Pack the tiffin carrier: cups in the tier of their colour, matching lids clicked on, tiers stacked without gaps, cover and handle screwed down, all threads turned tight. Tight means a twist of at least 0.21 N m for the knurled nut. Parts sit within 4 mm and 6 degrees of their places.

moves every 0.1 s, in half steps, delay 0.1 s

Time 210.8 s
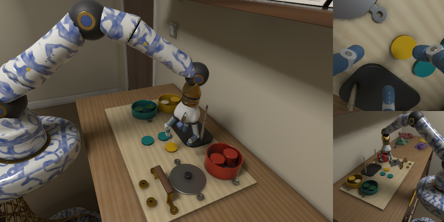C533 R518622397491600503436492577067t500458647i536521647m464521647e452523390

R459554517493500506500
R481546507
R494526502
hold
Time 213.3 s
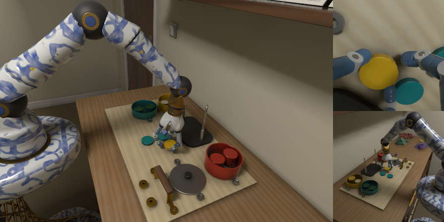C533 R508635401487599497436494577049t500467646i523513645m468521647e453525395

R496430553
R494458578
R493482595
R492494600
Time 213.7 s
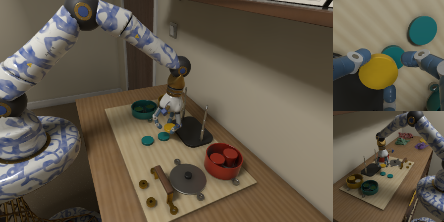C533 R507623415487599497436494576049t500467646i523513645m467521647e447521399

R490500600
R491500602
R490500600
R490500600
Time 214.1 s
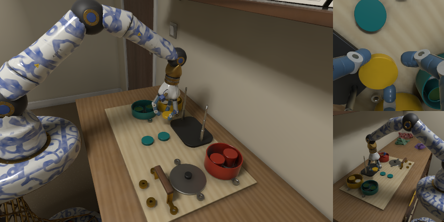C533 R505622437487599497436494577049t500467646i523513645m467521647e446525408

R491500602
R492502600e499546550
R492502600
R490502600
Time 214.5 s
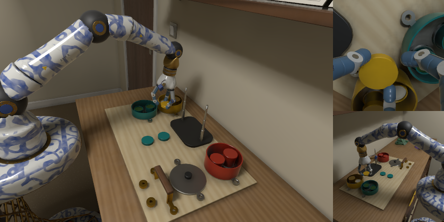C533 R503623459487599497436494576049t500467646i523513645m467521647e446534418

R492506585
R494512562502502499500
R497510536
R500506515
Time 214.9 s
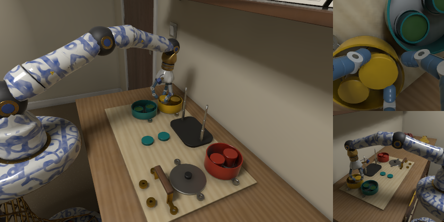C533 R501624476487599497436494577049t500467646i523513645m467521647e447547427

hold
hold
R500498500
R502506499
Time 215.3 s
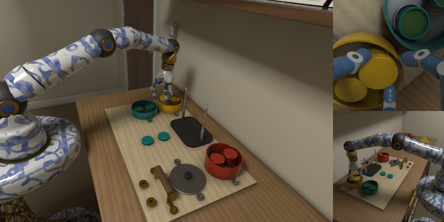C533 R501625477487599497436494577049t500467646i523513645m467521647e447549428

R506520498
R506528498
R502524499
R499516498
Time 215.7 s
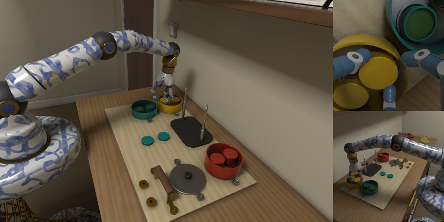C533 R502629477487599497436494577049t500467646i523513645m467521647e448551428

Rm504492498
R500502500
hold
hold
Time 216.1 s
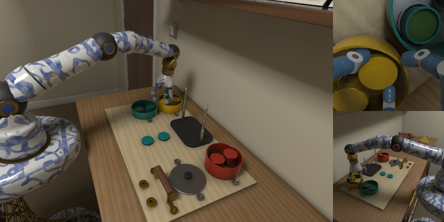C533 R502631477487599497436494577049t500467647i523513645m467520646e448552428

Rt500503499m503497499
Rt500501500m500501500
Rt500499500i501501500m499501500
Rt500498500i502501500m498500500
Rt500497500i503502500m498500500
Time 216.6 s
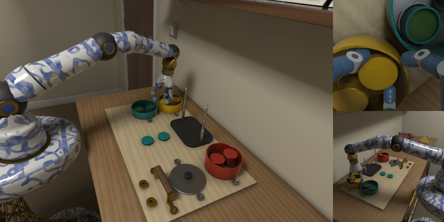C533 R502631477487599497436494577051t500466647i523513645m466522646e448552428

Rt500497500i503502500m497501500
Rt500496500i508505501m496501500
Ri508505501m498500500
Ri507504501m500499500
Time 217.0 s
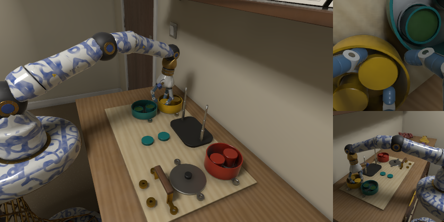C533 R502631477487599497436494577060t500462647i528516645m463522646e448552428

Rt500499500i505502501m502498500
R500488500i503501501m503498500
R501468502
R498462507502498501500
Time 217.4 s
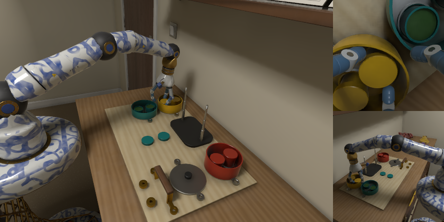C533 R502629477487599497436494577064t500460647i534519646m464520646e448551428

R495472512504496501500
R492484517510494499500
R487492528518492499500
R485502529518492499500
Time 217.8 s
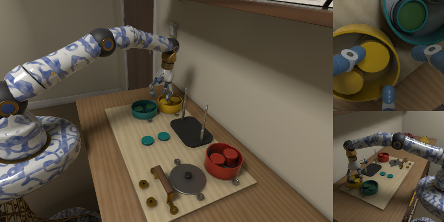C533 R501624480487599503434489574064t500460647i534519647m465520646e448548427

R489510522515494500500
R493512512510496499500
R499510504
R500508500
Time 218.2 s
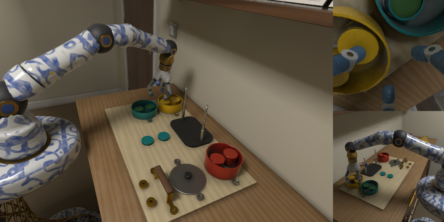C533 R498626485487598512431483570064t500460647i534519647m465520646e447544426

R500506500
R500504500
R500506500
R500510500
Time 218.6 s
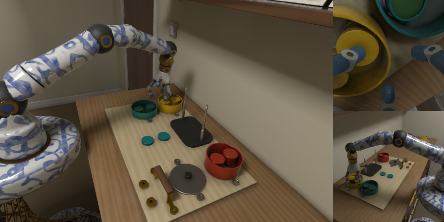C533 R499627485487598512431483570063t500461646i534519647m465520646e447545426

R500514500
R498518501t500498501
R498522501
R499522502t500496502
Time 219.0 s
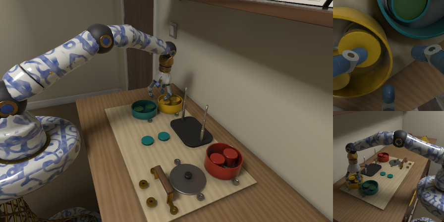C533 R499627484489599511430484570062t500463645i534519647m465520646e447545426

Rt500495502
R497520503t500494502
Rt500493502
Rt500492503
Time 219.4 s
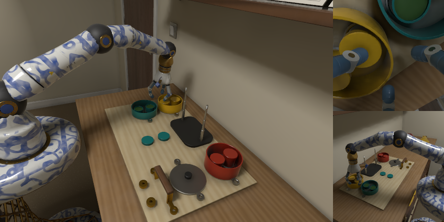C533 R499628484489599511430485570061t500464645i534519647m465520646e447545427

R497508503t500489503i502502500m498501500
R499486502t500488503
R495474483502498506500t500489502
R489470451499498504500t500497500
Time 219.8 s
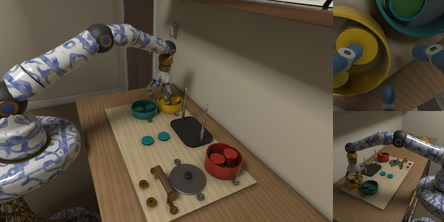C533 R499626485488599511430484570070t500454648i536521647m464521646e446544427

R484478426498498501500t500504499e481428468
R481490410496496501500t500506499
R479496402494496502500t500505499
R481498400492496500500
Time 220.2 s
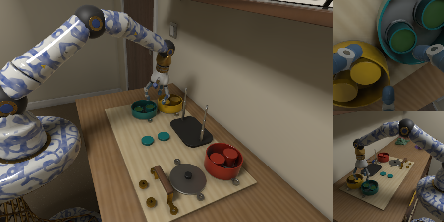C533 R495622467487599509429484569069t500456647i536521647m464521646e443531419

R479498400492496500500
R479500400492496500500
R481500400492496500500
R481502400
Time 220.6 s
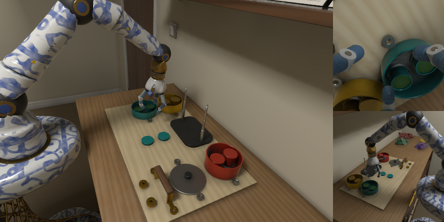C533 R491622445488599504427488568068t500458647i536521647m464521646e439519410

R479506400492498502500
R479512400492496502500e486478473
R482520403492496500500
R483530407492496500500
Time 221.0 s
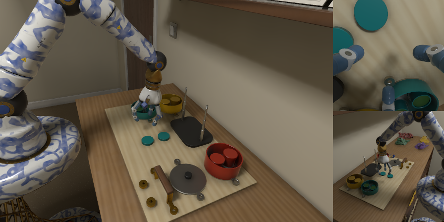C533 R486624424487599500426490566068t500458647i536521647m464521646e436512401

R486538427
R490542457
R495534481
hold
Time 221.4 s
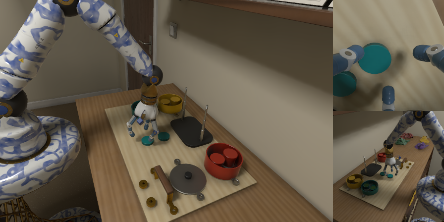C533 R484633410487599497425492566068t500458647i536521647m464521646e437512397

hold
hold
R500516500498500499500
R500530500496500499500
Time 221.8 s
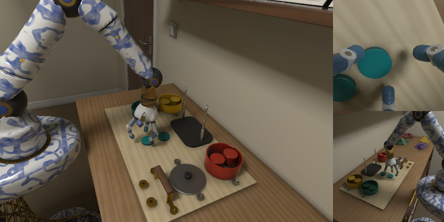C533 R484634410487599497425493566068t500458647i536521647m464521646e438512397

R500528500
R500520500
R500512500
hold
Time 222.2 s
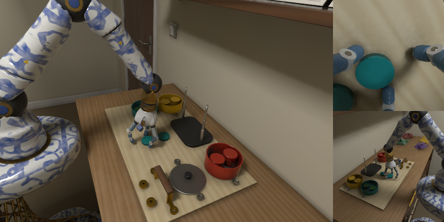C533 R484640410487599495425494566068t500458647i536521647m464521646e441515399

hold
Rt500503500i498498500m502499501
Rt500508500i493496500m507496501
Rt500512500i490494500m510494501
R499502498t500511500i490494500m510494500
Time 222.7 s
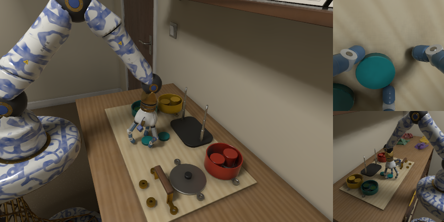C533 R484640410488599495425494566064t500461647i534520647m465521646e441515399

Rt500499500i496497500m500499500
Rt500502499i499500500m503497499
Rt500506498i497498498m507494498
hold
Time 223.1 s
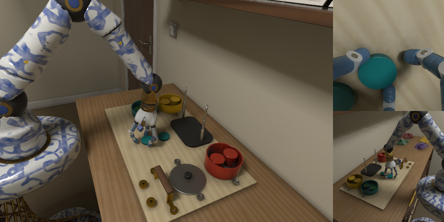C533 R484639410488599496425494566054t500465647i526515647m466521647e441515399

R498500499t500505499
R498478499
R499452502
R500432523498496501500
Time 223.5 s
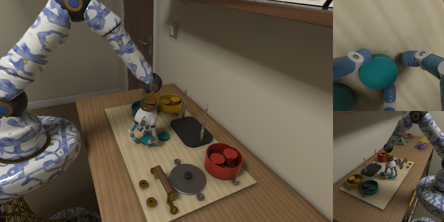C533 R484638410487599495425494566050t500467647i524513645m467521647e440514399

R501426548499492502500
R500446577499490502500
R500474598499488502500e495514543
R500494608499486502500e504526553
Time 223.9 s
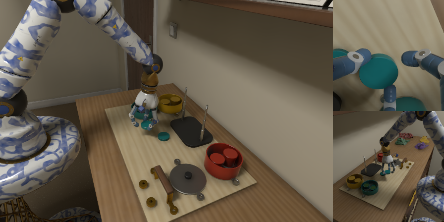C533 R483624419487599494422494562050t500467647i523513645m468521647e434510400

R501500610499486504500e510534551
R500500608501486504500e512538551
R500502608501486502500
R499504608501486502500
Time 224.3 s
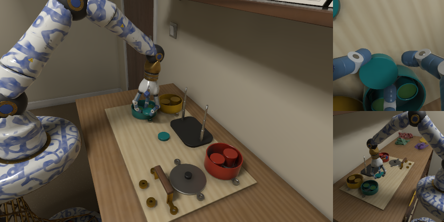C533 R484623443485599491416492553050t500467647i523513645m468521647e435517412

R499508602501488502500m505493498
R500516577501490502500
R501524548
R500518521502498499500
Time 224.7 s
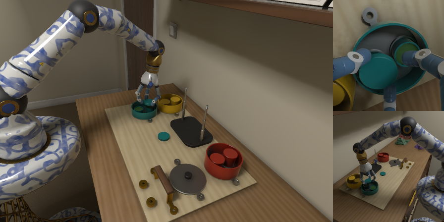C533 R483625464484598488411491545050t500467647i523513645m468521647e438529422

hold
hold
R502498499
hold
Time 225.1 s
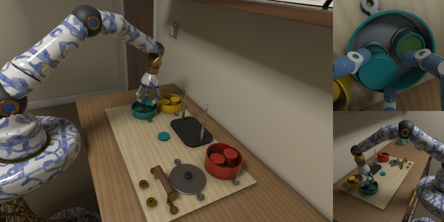C533 R483627467485598489411491544050t500467647i523513645m468521647e439531424

R502502499
R504512499t500505499m504492499
R508524500
R506526500
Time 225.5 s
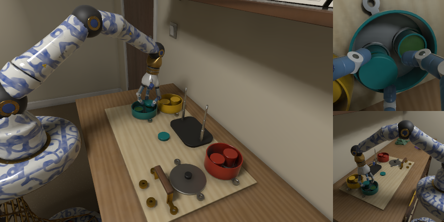C533 R484628467485598489411491545050t500467647i523513645m468521647e439532424

R502522499
hold
R500504500
hold
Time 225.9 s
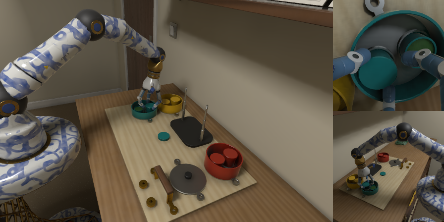C533 R484633467485598489411491545050t500467647i523513645m467520647e441534425

hold
Rt500504499m504495499
Rt500501500m501498500
Rt500499500m499500500
Rt500499500i501501500m498500500
Rt500498500i502501500m498501500
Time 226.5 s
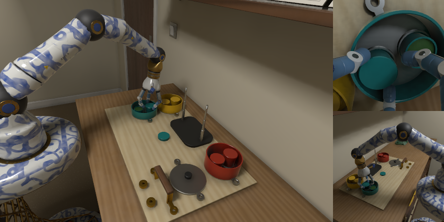C533 R484633467485598489411491545051t500466647i523513645m467521647e441534425

Rt500498500i503502500m497501500
Rt500494500i507504501m496502500
Ri508505501m497501499
Rt500494499i507504501
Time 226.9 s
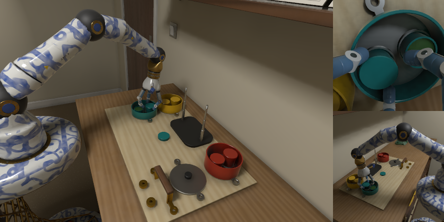C533 R484633467485598489411491545056t500464647i526515645m465522647e441534425

Ri505503501m497500500
R502498499t500495500
R500480500t500495500m496500500
R499464502
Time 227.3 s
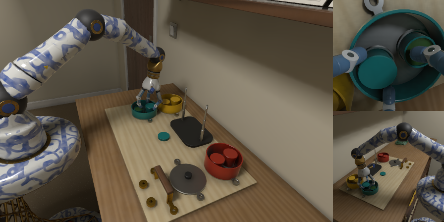C533 R484633467485598489411491544064t500462646i534519646m463522646e441534425

R493466506504500501500t500497500m501500500
R489478511509500502500t500501500m503499500
R481490520516500500500t500502500m505498500
R475498523523502500500
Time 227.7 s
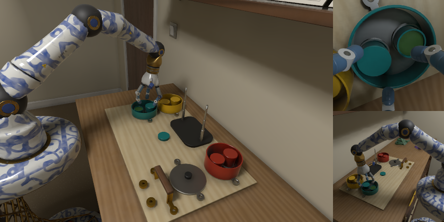C533 R483626469484598492411489544068t500457646i534519646m462522646e439530423

R479506520519502501500
R487512512513502501500
R492512508
R497510503502500501500
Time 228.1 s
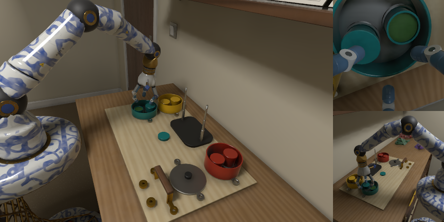C533 R479628473484599506411483543064t500459646i534520646m465520646e438526420

R500508500
R501506498
R499504498
R500506500t500501501
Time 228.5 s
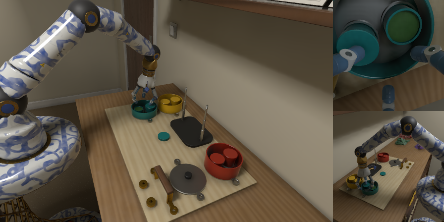C533 R478629474484598507411483543064t500459646i534520646m465520646e439527420

R500512500
R498516501
R496520501
R496522501
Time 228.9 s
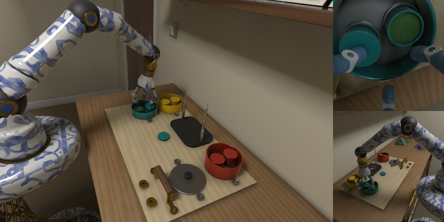C533 R479630473485599507411484543062t500462646i534520646m465520646e439527420

R496522501t500497502
Rt500496502
Rt500495503
hold
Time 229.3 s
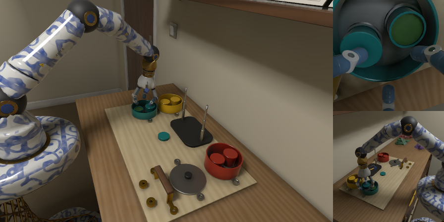C533 R479630473487599506411485543062t500463645i534520646m465520646e438527421

R494516502t500492503i502501500m498501500
R494500502t500491502
R498480499t500490502e496492495
R510464475501500504500i501501500
R519458449499500502500t500500499
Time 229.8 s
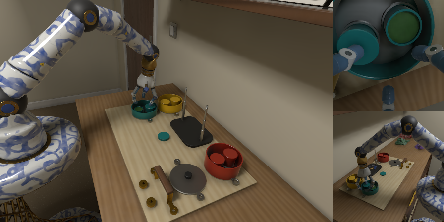C533 R478628473485599506411484543069t500455648i535520646m464521646e437526420

R529472426496502501500t500504499
R534488414494502500500
R535496409491502498500
R535498409491502498500
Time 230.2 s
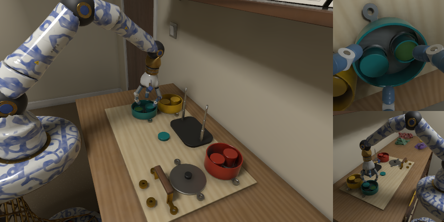C533 R484622459485599504412485544069t500457647i536521646m464521646e438520413

R537500409493502498500
R537504409493502498500
R535508409491502498500
R536514411e514504482
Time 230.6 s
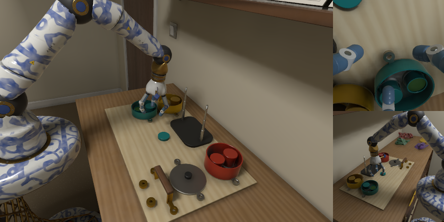C533 R492623438487599499412489547068t500457647i536521646m464521646e440518405

R533528416493502498500e519510485
R529538426493502498500e525516485
R519542449
R510540475498500499500
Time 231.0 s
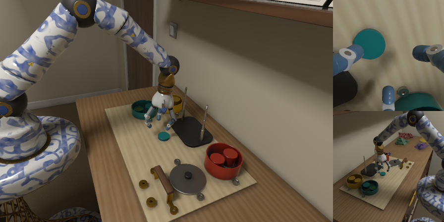C533 R500628420488599495413492548068t500457647i536521646m464521646e445520401

R502524493
R500508500
hold
hold
